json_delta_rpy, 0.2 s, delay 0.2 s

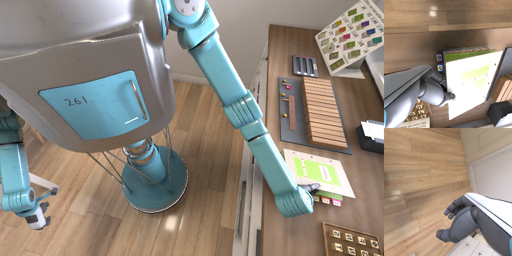R 145 -444 619, -51 -21 -84, 86 -24 -46, 40, tips 15 19 125, 21 74 125, 4 75 126. L 467 563 838, -5 99 -14, -11 14 98, 0, tips 15 -41 124, 22 -53 125, 5 -52 126. Base. Camera 475 108 1464, -51 19 -84, 35 94 0

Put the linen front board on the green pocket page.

{"left": {"position": {"x": -0.3, "y": 1.1, "z": -0.8}, "rotation": {"roll": -0.7, "pitch": -0.6, "yaw": 0.0}}}
